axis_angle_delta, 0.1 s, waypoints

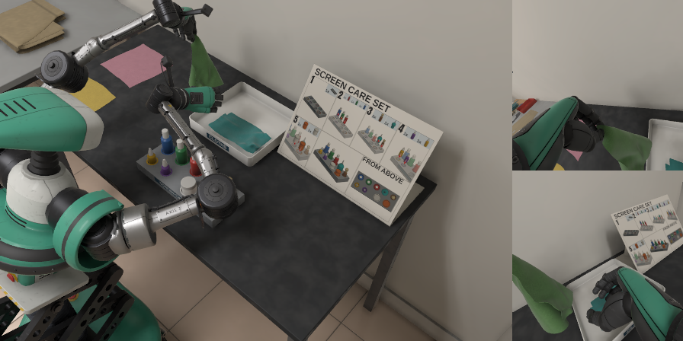R 661 -69 158, 61 46 -64, 61 -79 2, 28, tips 15 25 125, 21 68 125, 4 68 125, -13 68 122, -28 70 109. L 717 26 291, 23 1 -97, -76 -62 -19, 0, tips 15 -44 123, 21 -56 125, 4 -52 124, -13 -50 122, -28 -52 109. Base. Camera -159 -912 1124, 52 41 -75, 62 -78 1

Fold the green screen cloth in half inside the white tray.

right position: -0.4 2.1 0.0; rotation: 0.00 0.02 -1.00 5.5; gripper: 2.6; thumb: 0.0 0.1 -0.1; index: 0.0 -0.1 0.0; middle: 0.0 0.0 0.0; ring: 0.0 0.0 0.0; little: 0.0 0.1 0.0
left position: -0.5 1.2 -0.1; rotation: -0.09 0.07 0.99 7.1; thumb: 0.2 -0.9 -0.3; index: -0.1 0.8 -0.3; middle: 0.0 0.1 0.0; ring: 0.0 0.0 0.0; little: 0.0 0.0 0.0
base: 0.0 0.0 0.0
